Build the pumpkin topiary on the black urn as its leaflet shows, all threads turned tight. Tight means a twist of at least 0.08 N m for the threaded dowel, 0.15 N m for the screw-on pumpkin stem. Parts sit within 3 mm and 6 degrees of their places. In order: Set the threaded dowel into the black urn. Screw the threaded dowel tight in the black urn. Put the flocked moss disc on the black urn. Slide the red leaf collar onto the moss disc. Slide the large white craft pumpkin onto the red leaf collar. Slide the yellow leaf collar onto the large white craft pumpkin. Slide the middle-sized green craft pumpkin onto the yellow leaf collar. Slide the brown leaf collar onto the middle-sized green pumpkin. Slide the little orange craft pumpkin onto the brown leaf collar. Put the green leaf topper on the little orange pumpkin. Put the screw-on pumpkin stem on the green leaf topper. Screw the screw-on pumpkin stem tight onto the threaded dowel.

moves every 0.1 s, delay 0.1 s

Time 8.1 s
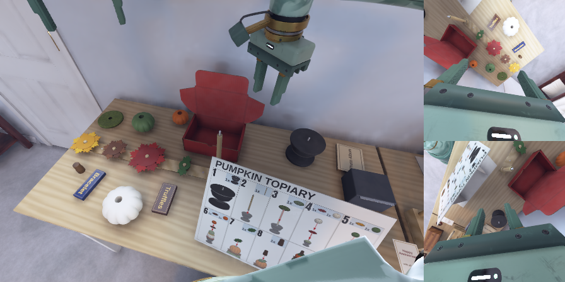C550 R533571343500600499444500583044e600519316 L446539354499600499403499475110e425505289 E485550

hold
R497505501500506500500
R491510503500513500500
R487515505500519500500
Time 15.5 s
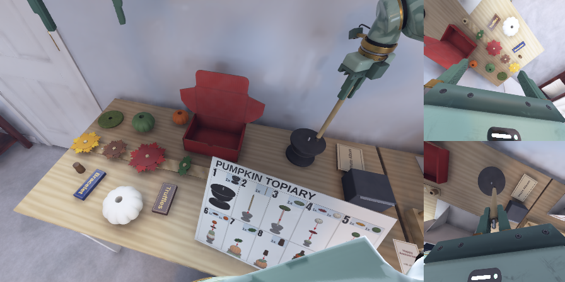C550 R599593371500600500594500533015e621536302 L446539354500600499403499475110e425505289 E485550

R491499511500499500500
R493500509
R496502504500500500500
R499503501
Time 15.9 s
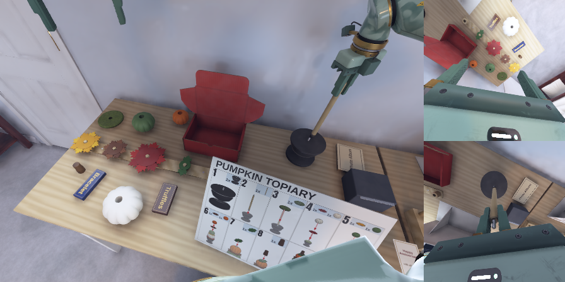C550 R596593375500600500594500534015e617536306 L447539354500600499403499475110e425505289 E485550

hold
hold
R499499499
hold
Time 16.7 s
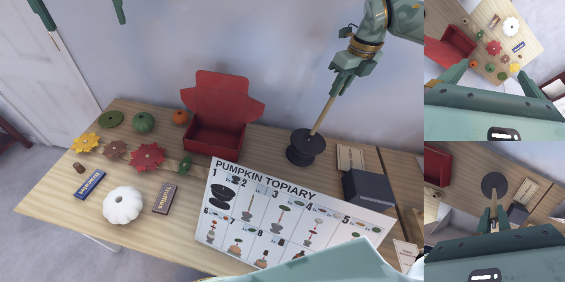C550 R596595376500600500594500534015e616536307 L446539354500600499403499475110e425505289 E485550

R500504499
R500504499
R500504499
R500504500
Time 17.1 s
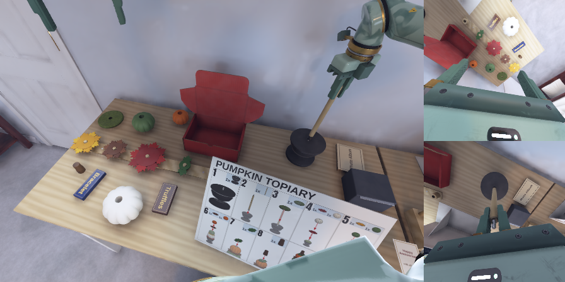C550 R596597376500600500594500534015e616537307 L446539354500600499403499475110e425505289 E485550

R500504500
R500504499
R500499499
R499499499
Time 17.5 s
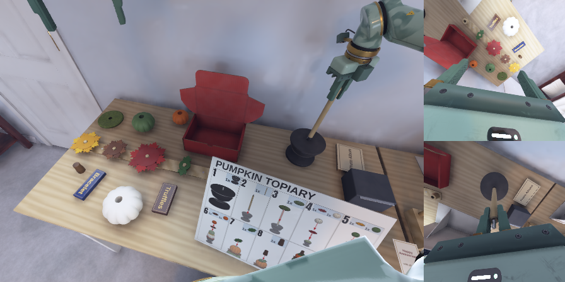C550 R596598376500600500594500534015e616538307 L446539354499600499403499475110e425505289 E485550

R499499499
hold
hold
hold
R499499499500523500500
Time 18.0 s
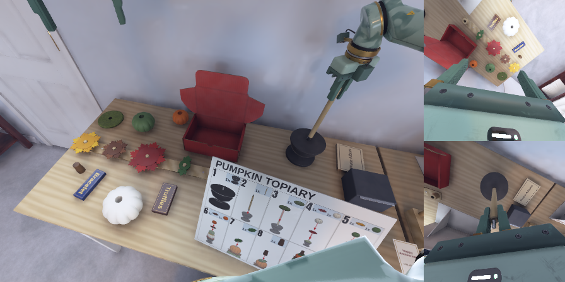C550 R596598376500600500594500534015e616538307 L446539354499600499403499475110e425505289 E485550

R499499499500546500500
R499499499500555500500
R499499499500555500500
R499500499500555500500
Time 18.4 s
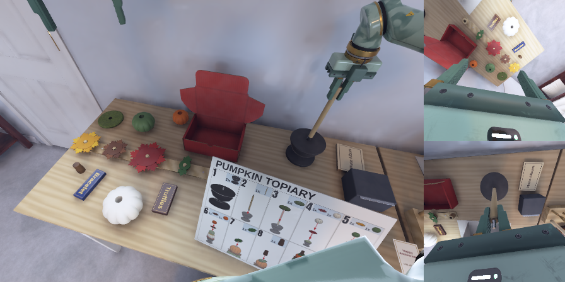C550 R596598376500600500598500480015e616539307 L446539354500600499403499475110e425505289 E485550

R499500499500555501500
R499500499500555501500
R499500499500556501500
R500500499500556501500
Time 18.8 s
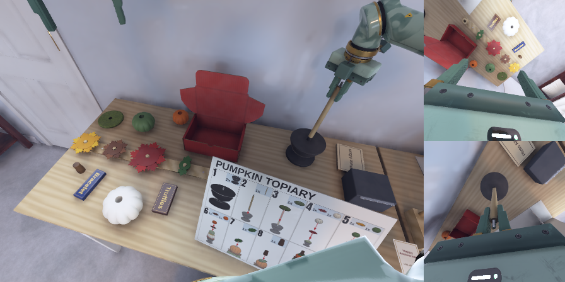C550 R595598376500600500551500414015e616541307 L447539354500600499403499475110e425505289 E485550

R500500498500555501500
R499500498500555501500
R500500498500555501500
R500500498500555501500
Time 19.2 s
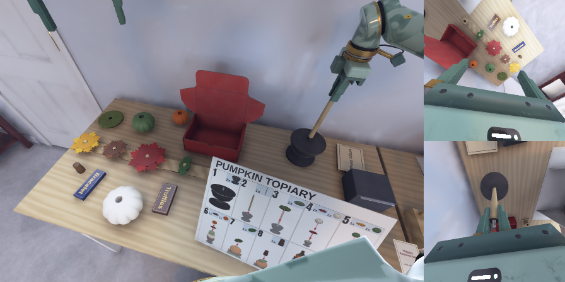C550 R595598376500600500460500408015e616543307 L446539354500600499403499475110e425505289 E485550

R499500498500555501500
R499501499500555500500
R500501499500552501500e500501500
R500501498500532501500
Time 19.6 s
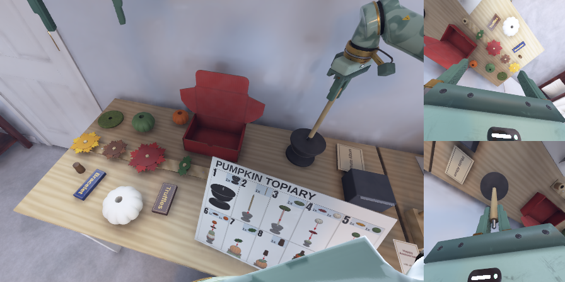C550 R595598377500600500405500468015e615544307 L446539354499600499403499475110e425505289 E485550

R499501498500511500500
R499501498500502500500
hold
R500501498500496500510
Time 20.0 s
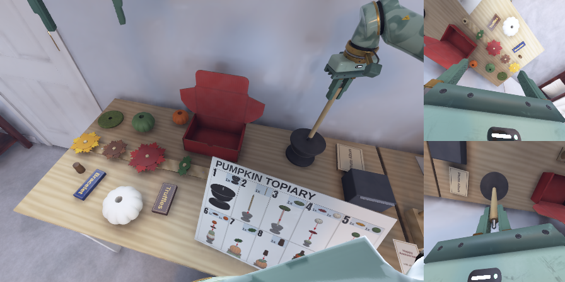C550 R595598377500600500401500486015e615544307 L446539354499600499403499475110e425505289 E485550

R500501497500476500509
R501500497500454500500
R501499499500444500500
R501499500500443500500
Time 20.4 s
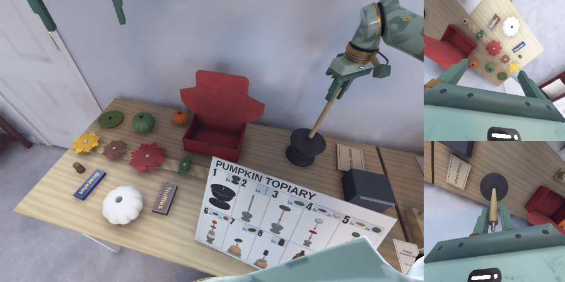C550 R596598376500600500412500453024e616544307 L446539354500600499403499475110e425505289 E485550

R500499500500443500500
R500499500500443500500
R500499499500443500500
R500499499500443499500
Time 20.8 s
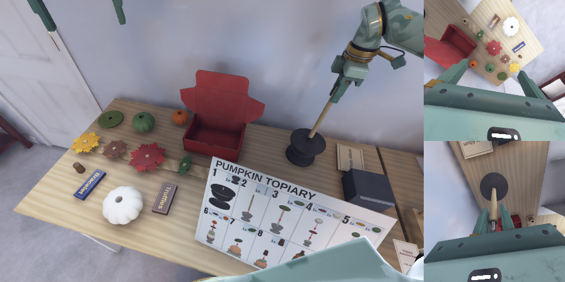C550 R596598376499600499489499401024e616542307 L446539354500600499403499475110e425505289 E485550

R500499500500444499500
R500500500500444500500
R500499500500443500500
R500499499500443500500
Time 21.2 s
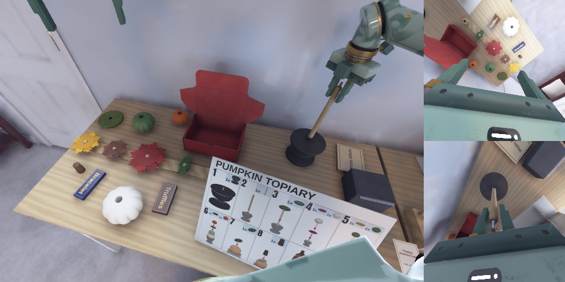C550 R596598376500600499560500420024e616541307 L446539354500600499403499475110e425505289 E485550

R500499499500443500500
R500500500500444500500
R500500500500444500500
R500499500500443500500
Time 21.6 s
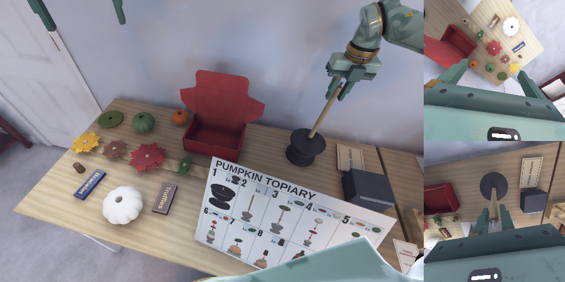C550 R596599376500600499600500492024e616539307 L446539354500600499403499475110e425505289 E485550

R500499499500444500500
R500499499500444500500
R500499499501443500500
R500500500500443499500
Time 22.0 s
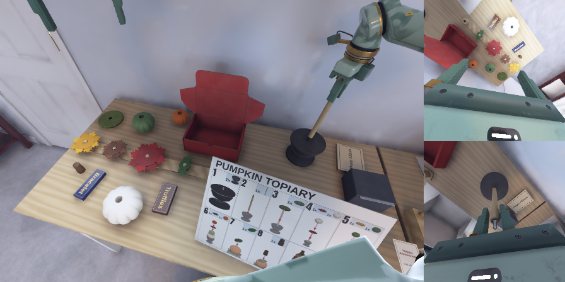C550 R596598376500600500571500570024e616538307 L446539354500600499403499475110e425505289 E485550

R500499500500443499500
R500499500500443500500
R500500499500443500500
R500499499500444500500
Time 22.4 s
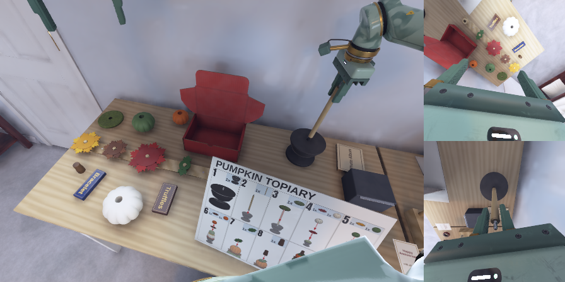C550 R596598376500600500493500600024e616537307 L447539354500600499403499475110e425505289 E485550

R500499499500444500500e500493500
R500499500500447499483
R499499500500467499500
R500500499499489500500
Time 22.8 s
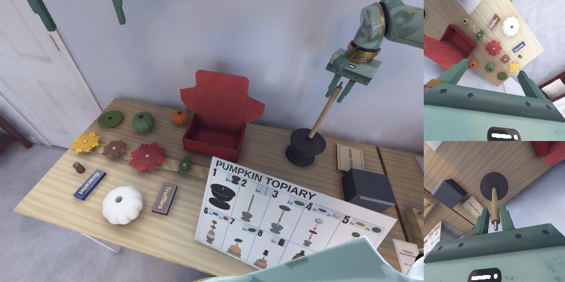C550 R596598376500600501421499561021e616534307 L446539354500600499403499475110e425505289 E485550

hold
R500500499500500500500
hold
hold
R501500499500524500500
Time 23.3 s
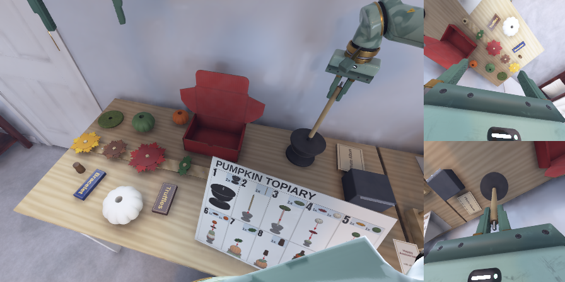C550 R596598376500600500415500553015e616534307 L447539354500600499403499475110e425505289 E485550

R501500500500548500500
R502500500500556501500
R502500500501557501500
R501500499501557500500
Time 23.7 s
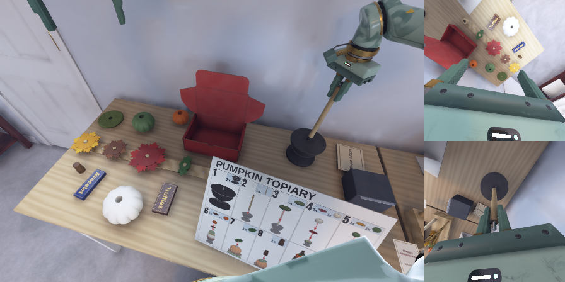C550 R596598376500600500467500594015e616535307 L447539354500600499403499475110e425505289 E485550

R501500499501557501500
R502500499501556501500
R501500499501556500500
R501500499501557500500
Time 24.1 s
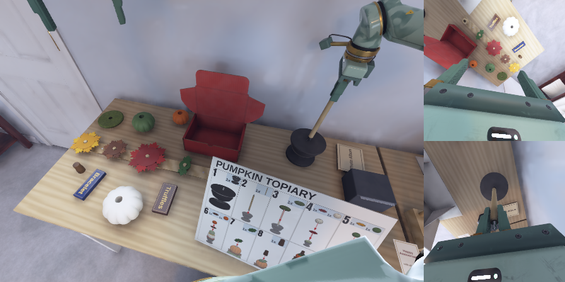C550 R596598376500600500558500581015e616537307 L447539354500600499403499475110e425505289 E485550

R501500499501557500500
R501500499501557500500
R501500499501557500500
R501500499501557500500
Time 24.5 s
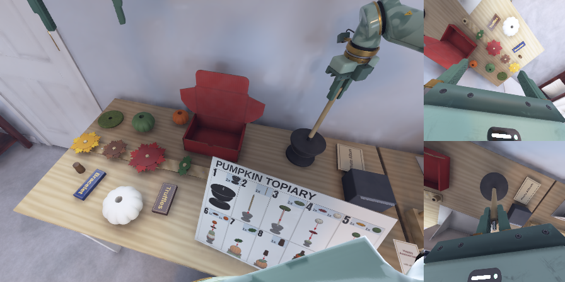C550 R596598377500600499598500519015e616538307 L447539354500600499403499475110e425505289 E485550

R501500498501557500500
R501500498501557500500
R501500498500556500500
R501500498500557500500e500501501
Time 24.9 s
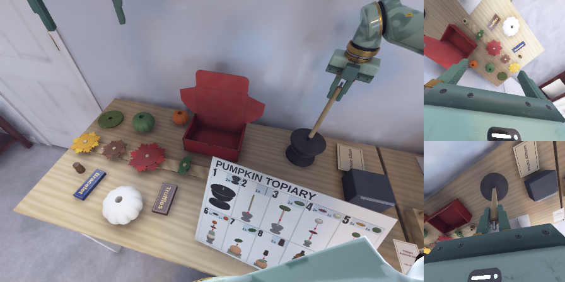C550 R596598377500600500579500438015e616540307 L446539354500600499403499475110e425505289 E485550

R500500498500557500500
R500500498500557500500
R500500499500556500500
R500500499500556500500
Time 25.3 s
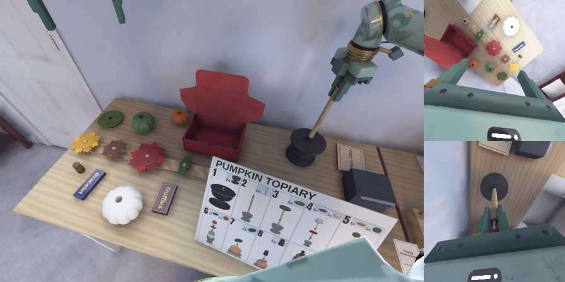C550 R596598376500600499504499400015e616541307 L446539354499600499403499475110e425505289 E485550

R500500499500556500500
R500500499501557500500
R500501499501557500500
R500501499500557501500
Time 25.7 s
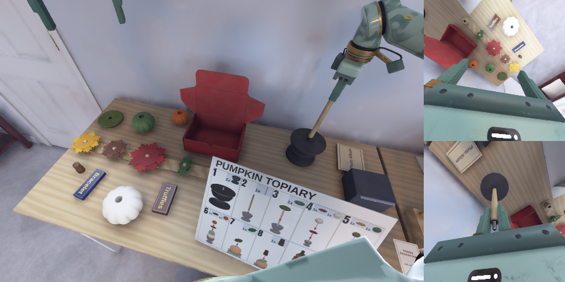C550 R596598376500600500427500432015e616543307 L447539354500600499403499475110e425505289 E485550

R500501499501552501500
R500501499501533500500
R501501500500512500500
hold
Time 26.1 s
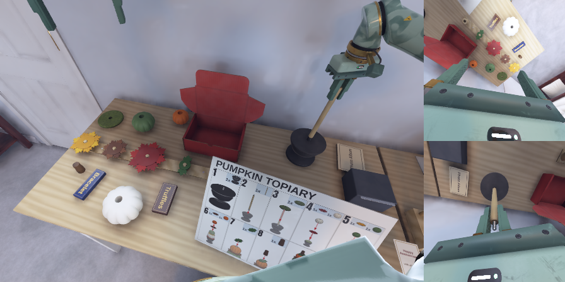C550 R596598376500600500401500486015e616545307 L447539354500600499403499475110e425505289 E485550

hold
R501500499500475500510
R501500500500451500509
R500500500500443500500
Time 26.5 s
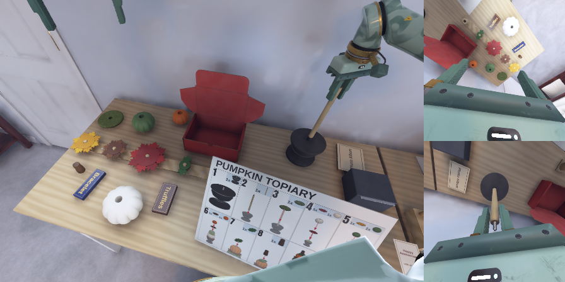C550 R596598376500600500412500453025e616544307 L447539354500600499403499475110e425505289 E485550

R499499499500443499500
R500499500501443499500
R500499500500444500500
R500499500500443500500e500492500
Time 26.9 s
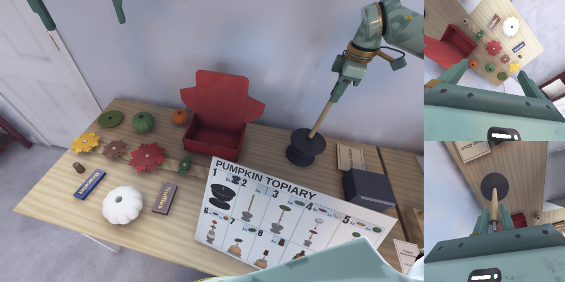C550 R596598376500600500468500405024e616543307 L447539354500600499403499475110e425505289 E485550

R500499500500443500500
R500499499500444499500
R500500499500443499500
R500500499500444500500
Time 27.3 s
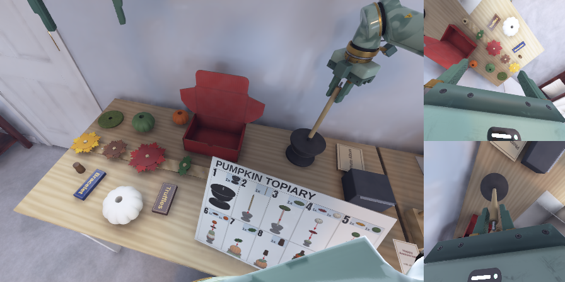C550 R596599377500600500551500414024e616541307 L447539354500600499403499475110e425505289 E485550

R500499500500444500500
R500499500500443500500
R500499499500443500500
R500499500500443500500
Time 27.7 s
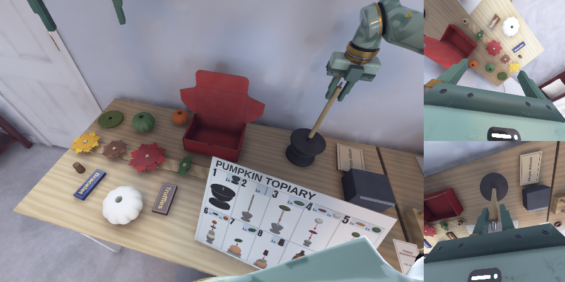C550 R596599377500600500598500482024e616539307 L446539354500600499403499475110e425505289 E485550

R500499500500443499500
R500499499500443499500
R500499499500443500500
R500500499500444500500
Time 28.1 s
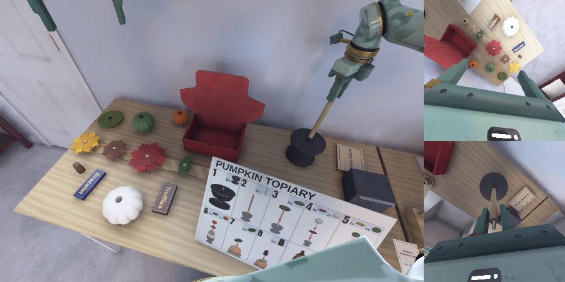C550 R596599376500600500578500563024e616538307 L446539354500600499403499475110e425505289 E485550

R500500500500444500500
R500499500500444500500
R500499500500443500500
R500499499500443499500
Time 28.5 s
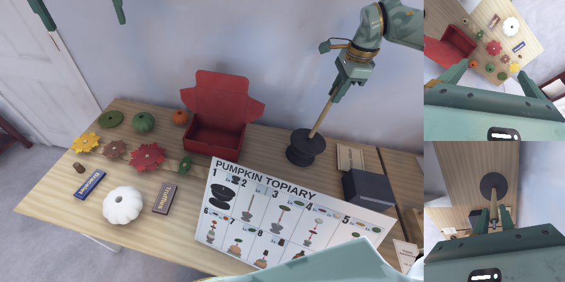C550 R596599377500600500493500600024e616536307 L446539354500600499403499475110e425505289 E485550

R500499499500443499500
R500500499499444499500
R500500500499447500483
R499499500500467500500
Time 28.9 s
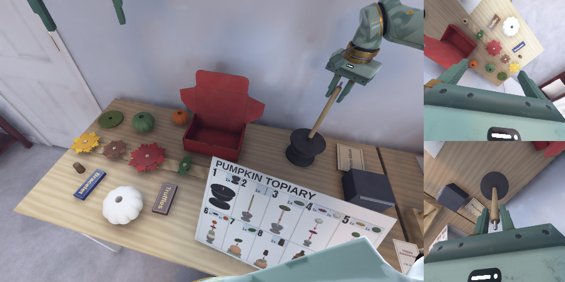C550 R596599376500600500427500569024e616536307 L446539354500600499403499475110e425505289 E485550

R500499499500488500500
R501499499
hold
hold
hold
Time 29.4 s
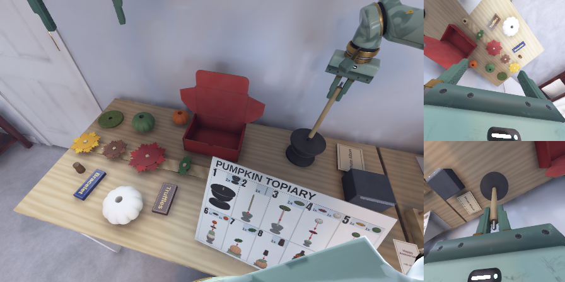C550 R596599377500600500415500553015e616535307 L447539354500600499403499475110e425505289 E485550

R500499499500524500500
R500499499500548500500
R500499499500557500500e500498499
R500499499501556501500
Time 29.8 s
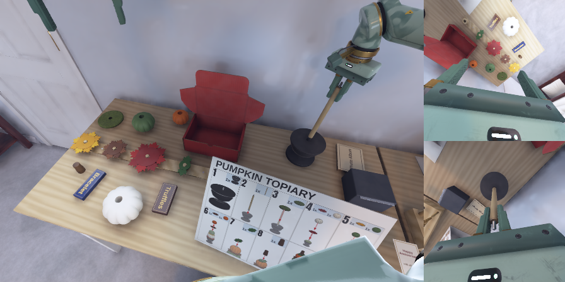C550 R596599377500600500448500585015e615536307 L446539354499600499403499475110e425505289 E485550

R500499499501556500500
R500499499500557501500
R500499499501557501500
R500499499501556500500
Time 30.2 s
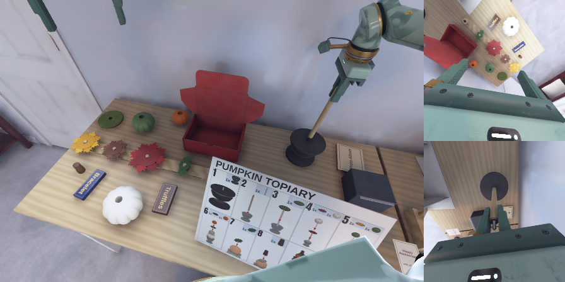C550 R596599376500600499530501595015e615536307 L446539354500600499403499475110e425505289 E485550

R500499500501557500500
R500499499501557500500
R500499500501556500500
R500499500501556500500
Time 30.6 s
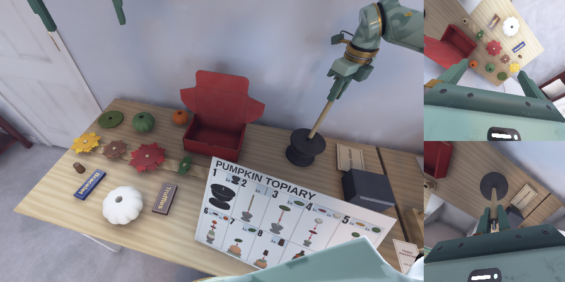C550 R596599376500600499592500540015e616538307 L446539354500600499403499475110e425505289 E485550

R500500500501557500500
R501500500501557500500
R501500500501557500500
R501500500501556500500
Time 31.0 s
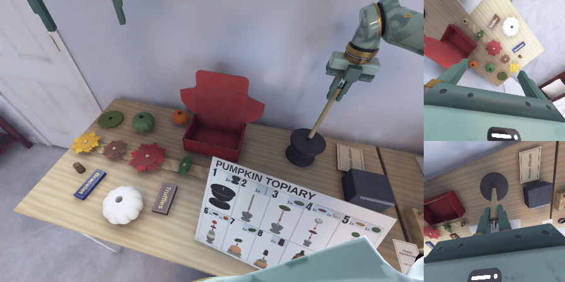C550 R596599377500600499590500456015e616540307 L446539354500600499403499475110e425505289 E485550

R501500499501556500500
R501500499500557500500
R501500499500557500500
R501500499500557500500
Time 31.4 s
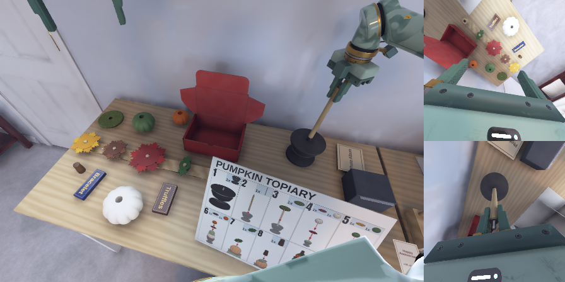C550 R596599377500600500526500403015e616542307 L446539354500600499403499475110e425505289 E485550

R501500499500557501500
R501500499501556501500e502501498
R501500499501556500500
R501500499500557500500
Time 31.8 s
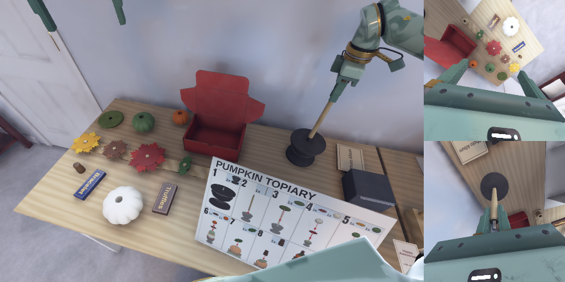C550 R596599377500600500444500417015e616543307 L446539354500600499403499475110e425505289 E485550

R501500498500557500500
R501500498500553500500
R501500498500532500500
R501500498501512500500
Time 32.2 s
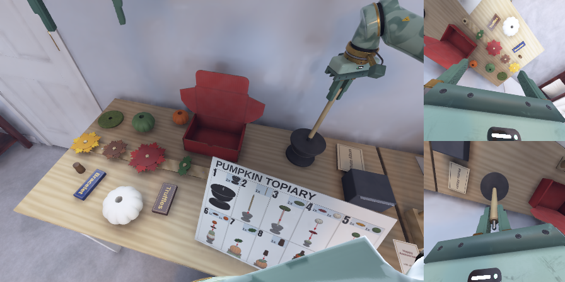C550 R596599377500600500402500482015e616544307 L446539354500600499403499475110e425505289 E485550

hold
hold
R500499499500500500500
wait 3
R500500498500475500510
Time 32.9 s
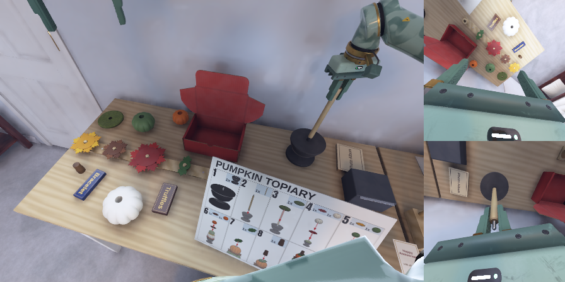C550 R596599377500600500401500487015e616545307 L446539354500600499403499475110e425505289 E485550

R500500498500451500509
R500500499500443500500
R500499500500443499500
R500499500500443499500
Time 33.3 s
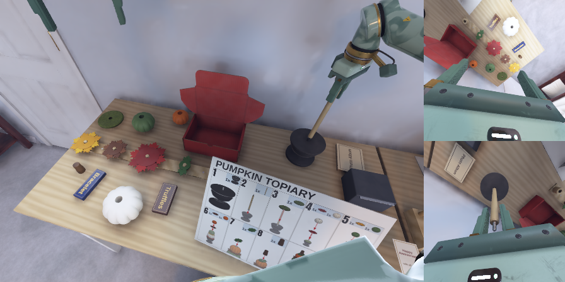C550 R596599377500600500424500435024e616544307 L446539354500600499403499475110e425505289 E485550

R500499499500443500500
R500499499500443500500
R500500499500443500500
R500500500500443499500
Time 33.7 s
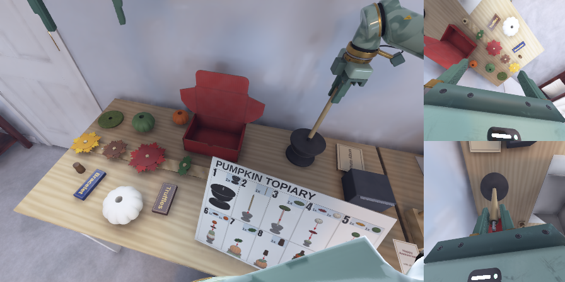C550 R596599377500600500499500400024e616542307 L446539354500600499403499475110e425505289 E485550

R500499500500444499500
R499499500500444500500
R500499500500443500500
R500499499500443500500
